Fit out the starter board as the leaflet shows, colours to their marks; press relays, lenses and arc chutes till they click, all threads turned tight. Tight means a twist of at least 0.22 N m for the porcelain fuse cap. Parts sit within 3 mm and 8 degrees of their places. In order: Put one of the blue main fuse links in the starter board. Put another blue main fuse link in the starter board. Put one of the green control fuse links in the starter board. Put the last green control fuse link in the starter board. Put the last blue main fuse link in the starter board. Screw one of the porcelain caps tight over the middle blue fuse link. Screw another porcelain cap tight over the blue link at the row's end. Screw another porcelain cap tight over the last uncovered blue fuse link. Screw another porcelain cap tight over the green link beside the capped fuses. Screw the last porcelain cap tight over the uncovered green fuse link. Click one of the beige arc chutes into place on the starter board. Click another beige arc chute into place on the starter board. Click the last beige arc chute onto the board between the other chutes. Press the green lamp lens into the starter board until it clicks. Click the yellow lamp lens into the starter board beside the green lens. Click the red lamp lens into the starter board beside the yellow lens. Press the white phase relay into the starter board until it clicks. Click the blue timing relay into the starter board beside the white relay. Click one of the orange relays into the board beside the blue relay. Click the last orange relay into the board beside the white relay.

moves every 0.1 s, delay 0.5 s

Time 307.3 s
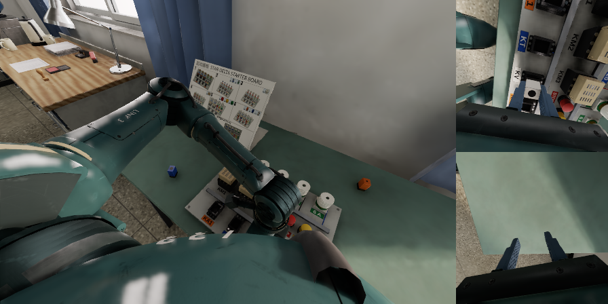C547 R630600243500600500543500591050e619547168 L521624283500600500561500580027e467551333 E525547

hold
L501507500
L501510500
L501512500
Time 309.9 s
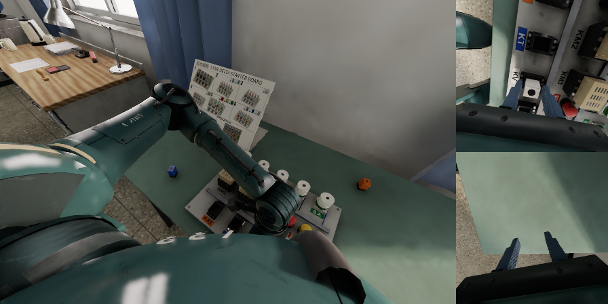C547 R630600243500600500542500591050e619547168 L522629283500600500561500579040e468554333 E525547

L468485526500494500500e455482507
L459494533500493500500
L454499537500492500500
L452500538500492500500
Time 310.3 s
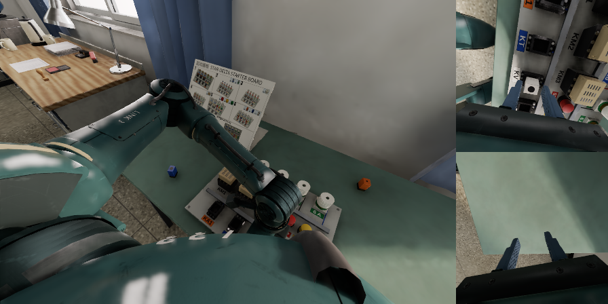C547 R630600243500600500542500591050e619547168 L521624284500600500561500579040e467552333 E525547

L452501538500492500500
L452500539500492500500
L453500539500491500500e439491473
L452500539500491501500
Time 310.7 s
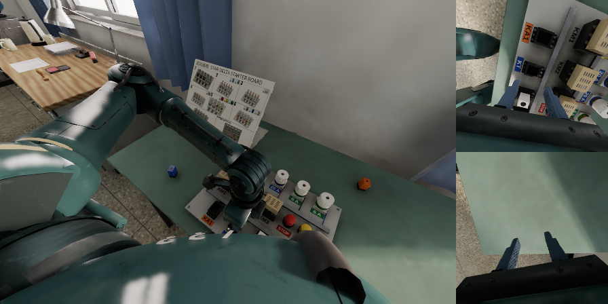C547 R630600243500600500542500591050e619547168 L507618296500600500554500584050e449545336 E525547

L454500538500492500500
L453500538500492500500
L453500539501491500500
L453500539501491501500
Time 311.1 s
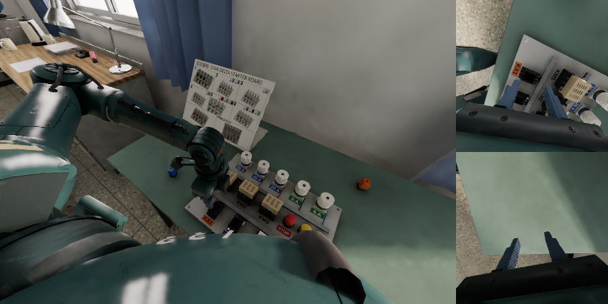C547 R630600243500600500542500591050e619547168 L487619312501600500543500590050e419543330 E525547

L457500536500493501500
L462501531500494500500
L470507525501495500500
L478513517501496500500
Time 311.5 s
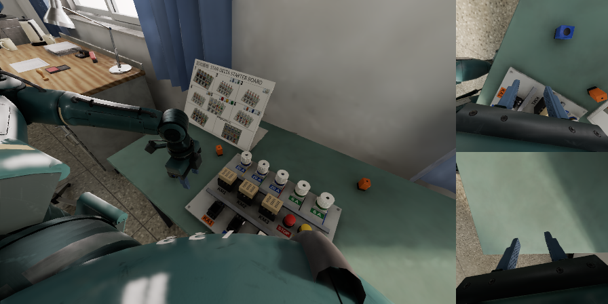C547 R630600243500600500543500591050e619547168 L467619328501600500532500595050e398541316 E525547

L488514510500497501500
L495512504
L500507501
hold
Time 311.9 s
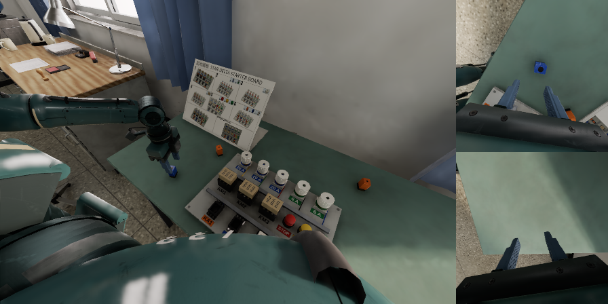C547 R630600243500600500542500591050e619547168 L450619342501600500522500598050e388541306 E525547

hold
hold
L500500500
hold
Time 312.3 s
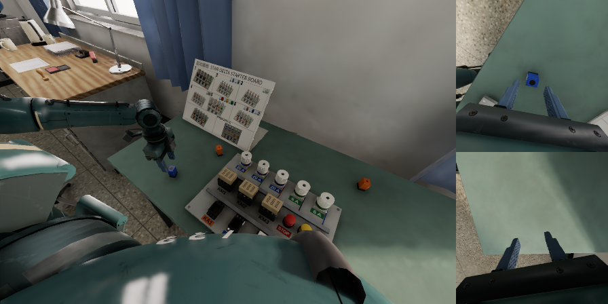C547 R630600243500600500542500591050e619547168 L445624346500600500519500598050e388542305 E525547

hold
L500507500500500500490
L500515501500501500500
L501521501e506500509
L501522501
L500517501
L499512500
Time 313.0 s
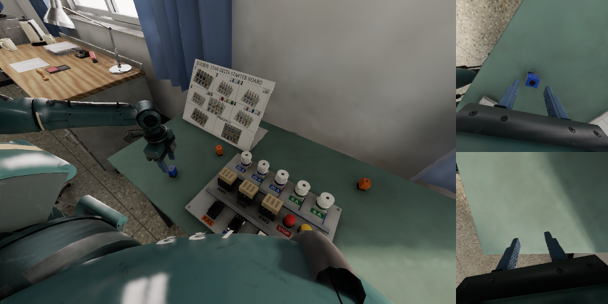C547 R630600243500600500542500591050e619547168 L446625346500600500519500598049e388542305 E525547

L500506500
hold
hold
L500500500500501500460
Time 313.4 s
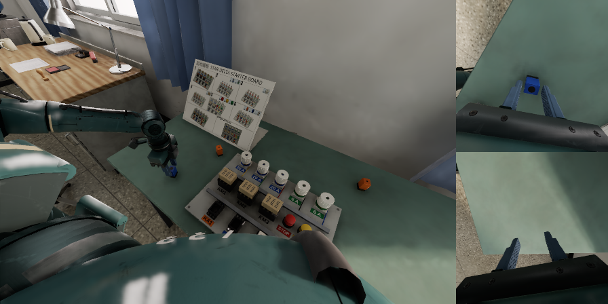C547 R630600243500600500542500591050e619547168 L446633346500600500520500598040e390543308 E525547

hold
hold
hold
hold
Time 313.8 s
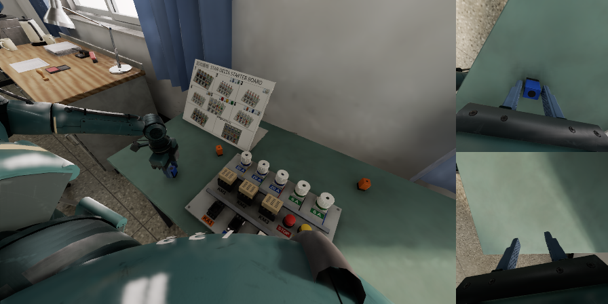C547 R630600243500600500542500591050e619547168 L446635346500600500520500598040e391544309 E525547

hold
L500491500
L500481499
L503470497
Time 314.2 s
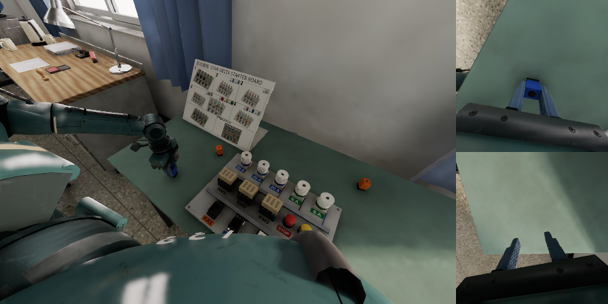C547 R630600243500600500542500591050e619547168 L446636346500600500521500598027e391544309 E525547

L508465493500501500500
L519472484500504500500
L529483475500507500500
L539493467500509500500
L544498463499509500500e520498524
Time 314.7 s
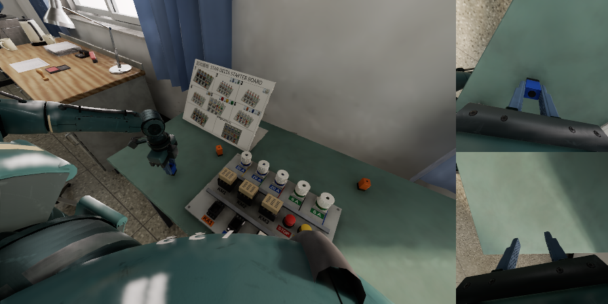C547 R630600243500600500542500591050e619547168 L446630346500600500521500598027e390543308 E525547

L546500461499510500500e528498529
L547500461500510500500e535499532
L546501461500510500500e541501533
L546500461499510500500
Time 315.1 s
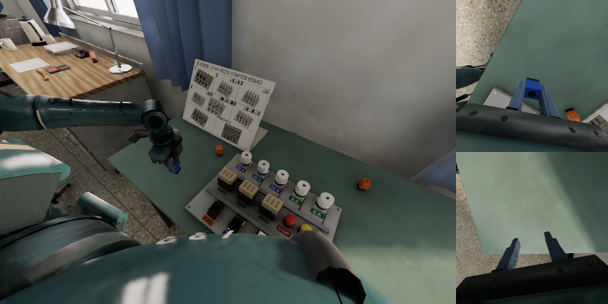C547 R630600243500600500543500591050e619547168 L455620338500600501527499596027e389542307 E525547

L545500462499510500500
L545500462500510500500
L542500465500509500500
L537501469500508500500
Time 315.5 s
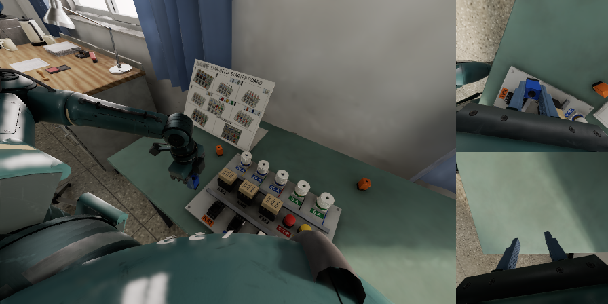C547 R630600243500600500542500591050e619547168 L474620322500600501540500591027e400541318 E525547

L531503475500506499500
L523505481500505499500e535504505
L513508489
L506509496500501500500
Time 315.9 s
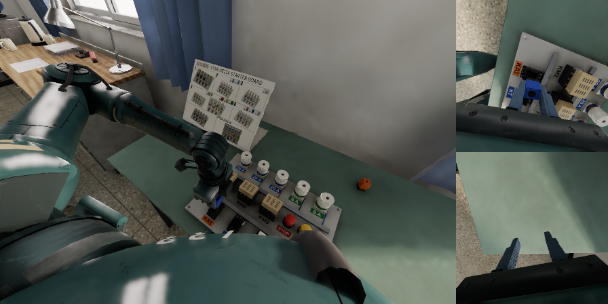C547 R630600243500600500542500591050e619547168 L493620306500600500553500585027e423543331 E525547

L502507499
hold
hold
hold
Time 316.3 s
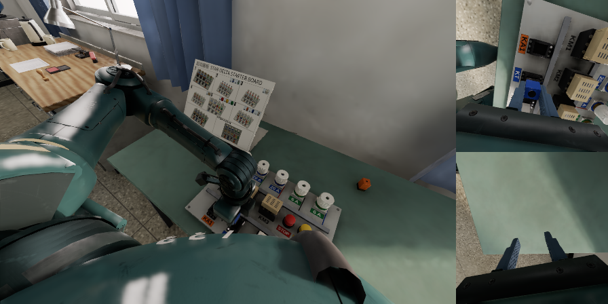C547 R630600243500600500542500591050e619547168 L505622296500600501560499580027e442547336 E525547

L499500500
hold
hold
hold
L500506500
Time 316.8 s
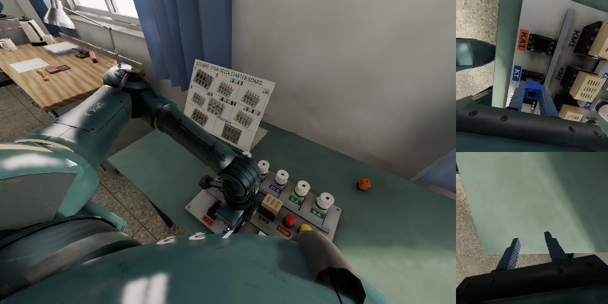C547 R630600243500600500542500591050e619547168 L506624296500600500560500580027e445548336 E525547

L499512500500501500500
L499513500
L500510501
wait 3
L500507500
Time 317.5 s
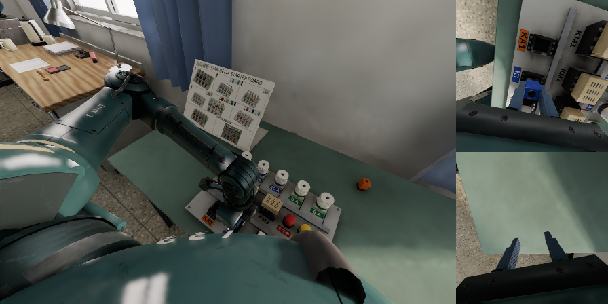C547 R630600243500600500543500591050e619547168 L506627296500600500561500579027e445549335 E525547

L500511500
L500512500
L500510501
L500510501
hold
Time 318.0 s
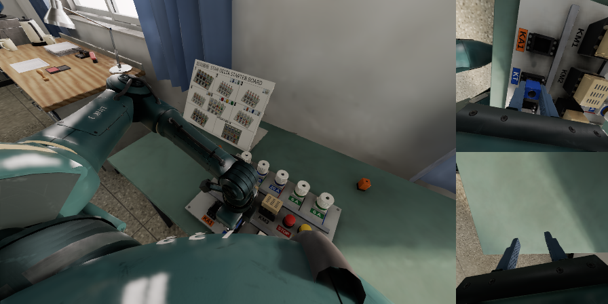C547 R630600243500600500542500591050e619547168 L506628296500600501561499579027e445551335 E525547

hold
L499505500
L499501500
L500499500
